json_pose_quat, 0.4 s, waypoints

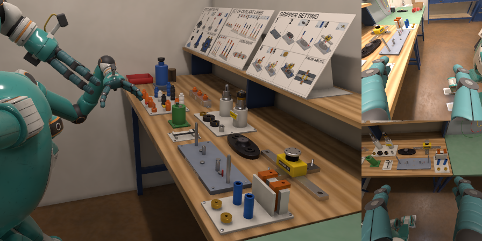R 245 -341 1249, 74 -3 -67, -6 -100 -2, 126, tips 0 -75 146, 12 74 147, -12 74 147. L 416 79 1055, 2 -89 -45, -99 3 -11, 126, tips 0 75 145, 12 -74 147, -12 -74 147. Base. Camera 147 -1115 1417, 37 86 -35, 92 -40 -1
{"right": {"position": [0.245, -0.341, 1.249], "rotation": [0.004, 0.913, -0.030, 0.406], "gripper": 0.126, "thumb": [0.000, -0.075, 0.146], "index": [0.012, 0.074, 0.147], "middle": [-0.012, 0.074, 0.147]}, "left": {"position": [0.416, 0.079, 1.055], "rotation": [0.342, 0.572, -0.632, 0.397], "gripper": 0.126, "thumb": [0.000, 0.075, 0.145], "index": [0.012, -0.074, 0.147], "middle": [-0.012, -0.074, 0.147]}, "base": [0.000, 0.000, 0.000]}

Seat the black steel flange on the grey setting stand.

{"left": {"position": [0.416, 0.080, 1.055], "rotation": [0.342, 0.571, -0.631, 0.397]}, "base": [0.010, -0.002, -0.006]}
